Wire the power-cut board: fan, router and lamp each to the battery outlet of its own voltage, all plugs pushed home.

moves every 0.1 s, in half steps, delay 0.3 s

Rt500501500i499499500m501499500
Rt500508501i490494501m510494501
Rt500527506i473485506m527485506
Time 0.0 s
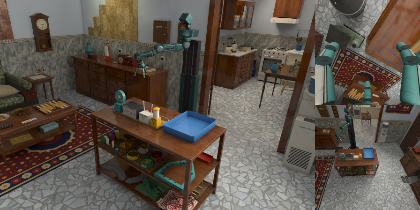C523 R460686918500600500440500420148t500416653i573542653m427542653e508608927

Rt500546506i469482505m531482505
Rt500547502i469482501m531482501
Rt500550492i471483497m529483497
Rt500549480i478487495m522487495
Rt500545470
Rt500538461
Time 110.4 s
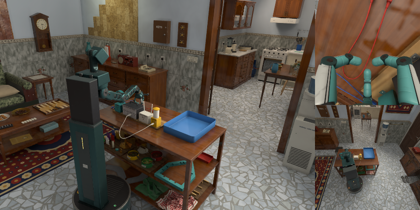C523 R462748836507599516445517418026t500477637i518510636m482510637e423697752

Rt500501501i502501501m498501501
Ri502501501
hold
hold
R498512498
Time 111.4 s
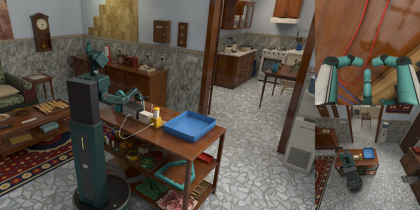C523 R462755836507599516445517418023t500480636i517510636m483510636e423703751

R500518500
R500516500
R500512500
R500508500
R500504500
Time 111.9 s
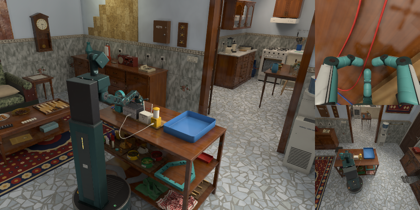C523 R462760835507599516445517418023t500480636i517510636m483510636e423704751

R500502500
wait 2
Rt500505500i496498501m504498500
R500504500
Rt500505500m504498500
Rt500504500i496498500m504498500
Rt500504500i496498500m504498500
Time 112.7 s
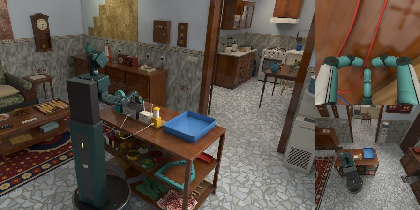C523 R462761835507599516445517418017t500484636i515509636m485509636e423704751

Rt500504500m504498500
Rt500504500i497498501m504498500
Rt500504500i497498501m504498500
Rt500504500i496498501m504498500
Rt500505500i496498500m504497500
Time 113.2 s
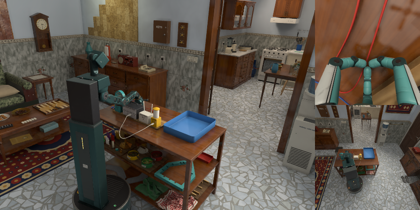C523 R462761835507599516445517418007t500489636i510506636m490506636e423704751

Rt500499500i496497500m505497500
Rt500500499i495497499m501499499
Rt500502499i498499498m503498498
Rt500505497i496498496m505497495
Rt500507496i494496494m507496494
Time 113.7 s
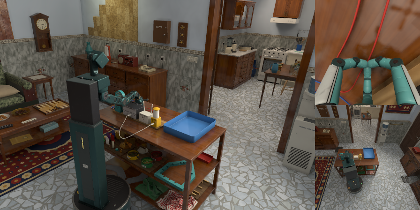C523 R462761835507598516445517418001t500491637i507504638m492504638e423704751

Rt500508496i493496494m508495493
hold
hold
hold
hold
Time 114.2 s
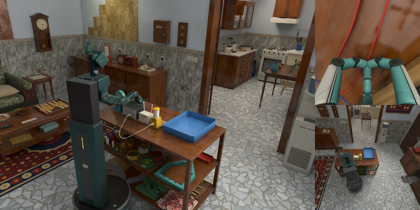C523 R462761835507598516445517418000t500491637i507504637m493504637e423704751

R500506500
hold
R500506500500500500500
hold
hold
hold
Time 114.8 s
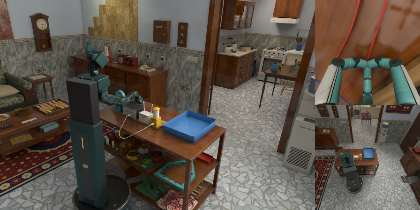C523 R462761835507598516445517418000t500491637i507504637m493504637e423704751

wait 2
R500492500
R500478502498500500500
R503456506498500500500
R503438508i493496495
R503422508
R499410510
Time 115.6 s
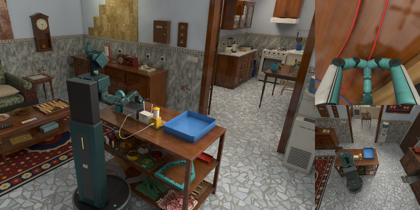C523 R462757836507599515445516418000t500492637i506503636m493504637e423703751

R494400515502500500500
R488394518506498499500
R480392519508496499500
R477392521508496497500
R475392524510496497500
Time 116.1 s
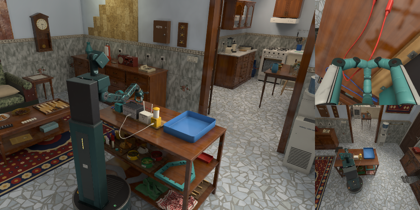C523 R461733839507598517445518418000t500492637i506503637m493504637e423695755

R475394524510498497500
R473396522512498496500
R473394522512496496500
R474394520512496496500
R474394520514496496500
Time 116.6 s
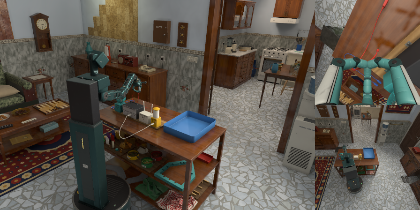C523 R455708844509596525448526419000t500492637i506503637m493504637e421684760

R472394520516496496500
R472396518518496496500t500507495
R476404515516496496500
R480418515514496496500
R484434512512496496500
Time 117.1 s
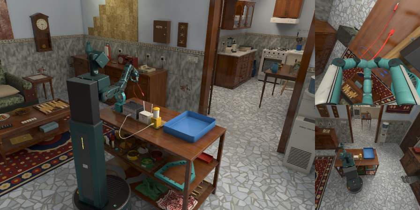C523 R448677851512591539453539421000t500492637i505503637m493504637e418670763

R489452510510498497500
R495474505
hold
hold
hold
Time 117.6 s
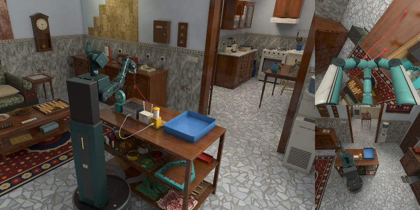C523 R444662854513587547456548424000t500492637i505503637m493504637e416662764

hold
hold
hold
hold
R500492500e500492500
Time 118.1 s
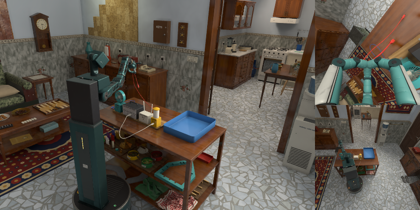C523 R444661854513587547456548424000t500492637i505503637m493504637e416662764

R500482500i493496494e500482500
R500468500e500468500
R500458498e500460500
R500446498e500448500
R500450500e500450500
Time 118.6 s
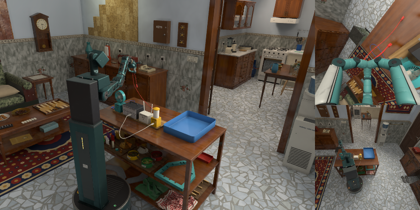C523 R444659854513587547456548424000t500492637i505503637m493504637e416658764

R500456500e500456500
R500464500e500464500
R500462500e500462500
R500462500e500462500
R500462500e500462500
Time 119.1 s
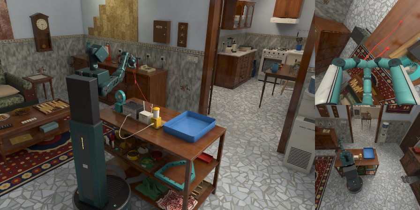C523 R444646853513587547456548424000t500492637i505503637m493504637e416646764

R500462500e500464500
R500456500e500458500
R500454500e500454500
R500452500e500452500
R500454498e500456500
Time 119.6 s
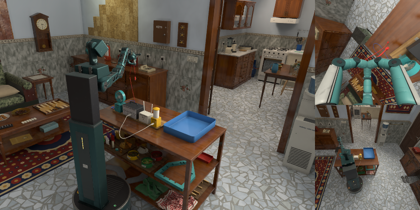C523 R444636854513587547456548424000t500492637i506503637m493504637e416636764

R500458498e500460500
R500464500e500464500
R500466500e502466500
R500466500e500466500
R500472500e500474500
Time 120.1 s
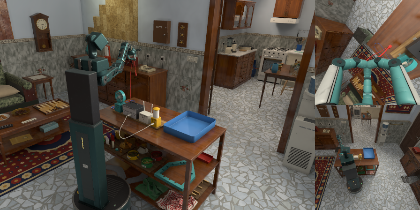C523 R444625853513587547456548424000t500492637i505503637m493504637e416625764

R500484500
hold
hold
hold
hold
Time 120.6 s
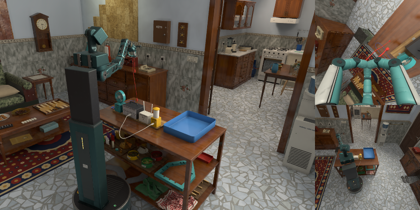C523 R444619853513587547456548424000t500492637i505503637m493504637e416619764

hold
hold
hold
hold
R489500506502498500500
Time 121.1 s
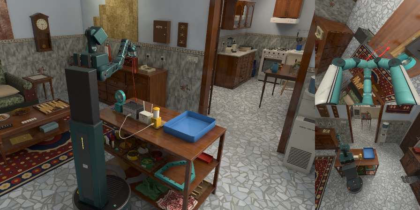C523 R444619854513587547456548424000t500492637i505503637m493504637e416619764

R475500511504496501500
R462500519506494501500
R457500522506494499500
R453500525508494499500
R451500525508494499500
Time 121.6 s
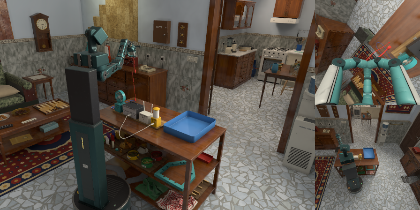C523 R440618856512586550457550424000t500492637i505503637m493504637e414620765

R449500527510492499500
R441500526510492499500
R428498522508490501500
R417498515506490501500
R412500506504488501500
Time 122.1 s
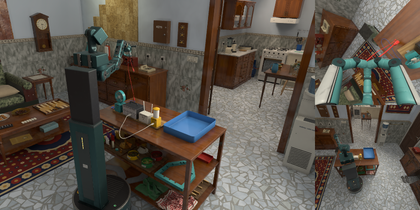C523 R428619862510582556462555426000t500492637i505503637m493504637e406622766

R413500498504488501500
R414498492506488501500
R414500488508488501500
R413500482506488501500
R416502473502488502500
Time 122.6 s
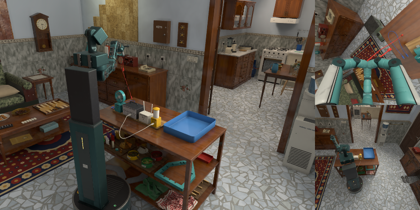C523 R406618865503579561469559425000t500492637i505503637m493504637e396627767

R420504459500490502500
R424506444498490502500
R430508431496490503500
R435510424496490501500
R441514421496488501500
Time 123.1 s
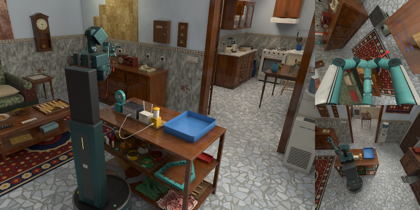C523 R383619857496577564476561425000t500492637i506503637m493504637e385637765

R445522423496488503500
R456534427494492503500
R466544432494496503500
R479552436492500503500
R489554437492502503500
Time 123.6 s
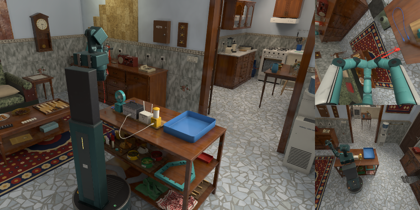C523 R366624836489578561482559421000t500492637i505503637m493504637e376649760

R497556436493504505500
R505556435491508505500
R512562438491512505500
R518570443489514506500
R527578450489516508500
